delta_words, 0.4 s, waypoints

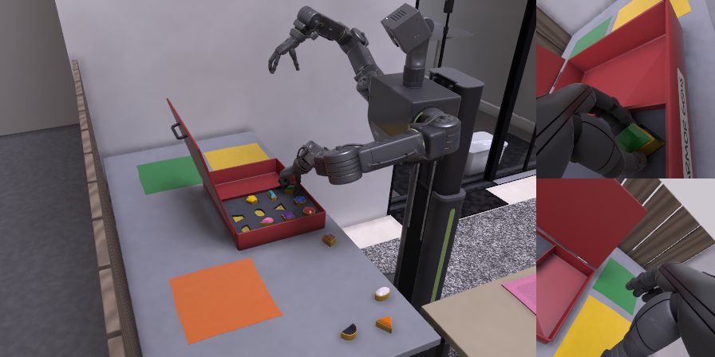R 54 513 1681, 0 100 0, -96 0 -27, 81, tips 13 -10 103, 18 89 104, 3 89 105, -11 90 102, -24 88 86. L 67 885 1433, 1 100 0, 84 -1 -54, 25, tips 12 -20 105, 20 -57 105, 6 -58 105, -9 -36 47, -18 -35 43. Base. Camera 951, -1 51 86, 100 2 0

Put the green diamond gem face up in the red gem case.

R right 0 tipaway 0 L down 2 away 1 close 15t501485497i499507498m499507498r500501500l500500500 B500500500
